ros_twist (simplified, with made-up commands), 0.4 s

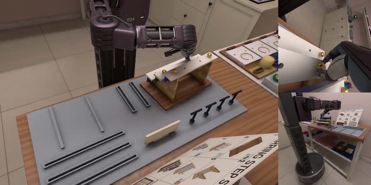R 428 88 940, 23 42 -88, -88 48 0, 5, tips 13 26 104, 13 51 105, 6 37 56, -8 34 50, -18 33 45. Base. Camera 868 -459 1399, -57 40 -72, 51 86 8

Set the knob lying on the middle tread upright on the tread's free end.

twist: {linear: {x: -0.001, y: 0.001, z: 0.033}, angular: {x: 0.00, y: 0.00, z: 0.00}}
gripper: {position: 0.000}
thumb: {thumb_x: 0.000, thumb_y: 0.000, thumb_z: 0.000}
index: {index_x: 0.000, index_y: 0.000, index_z: 0.000}
middle: {middle_x: 0.000, middle_y: 0.000, middle_z: 0.000}
ring: {ring_x: 0.000, ring_y: 0.000, ring_z: 0.000}
little: {little_x: 0.000, little_y: 0.000, little_z: 0.000}
cmd_vel: {linear: {x: 0.000, y: 0.000}, angular: {z: 0.000}}
